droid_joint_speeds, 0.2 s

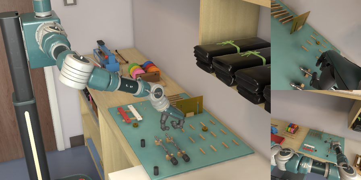R joints 70 88 -97 98 72 -32 21, 460 -456 64, -9 -1 -100, 100 0 -9, 9, tips 17 30 106, 18 64 107, 6 44 75, -10 40 66, -22 39 59. Torso joints 711. Base. Camera -57 -1569 833, 28 86 -43, 94 -33 -4

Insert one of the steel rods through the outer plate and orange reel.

[-0.07, -0.06, 0.07, -0.79, 1.27, -0.12, -1.47, 0.90, 0.000, 0.000, 0.000, 0.000, 0.000, 0.000, 0.000, 0.000, 0.000, 0.000, 0.000, 0.000, 0.000, 0.000, 0.000, 0.000, 0.000, 0.000, 0.00]
